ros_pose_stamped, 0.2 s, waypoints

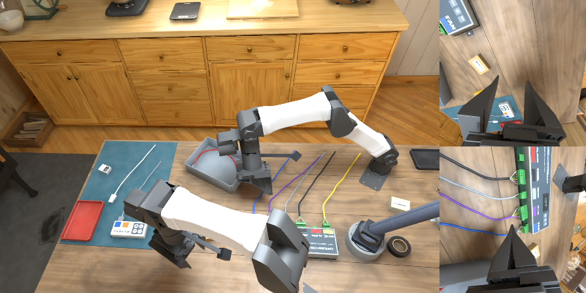R 291 56 87, -39 34 -85, -53 68 51, 0. L 323 358 149, 2 -3 -100, -7 100 -3, 53. Camera 65 488 880, 45 -47 -76, -78 -63 -8
right_pose: {position: {x: 0.2909, y: 0.0558, z: 0.0871}, orientation: {x: 0.326, y: -0.906, z: -0.236, w: 0.132}}
right_gripper: {position: 0.0000}
left_pose: {position: {x: 0.3225, y: 0.3575, z: 0.1489}, orientation: {x: -0.036, y: 0.999, z: -0.016, w: 0.010}}
left_gripper: {position: 0.0530}

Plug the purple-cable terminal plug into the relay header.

right_pose: {position: {x: 0.2760, y: 0.0716, z: 0.0707}, orientation: {x: 0.334, y: -0.898, z: -0.243, w: 0.151}}
right_gripper: {position: 0.0002}
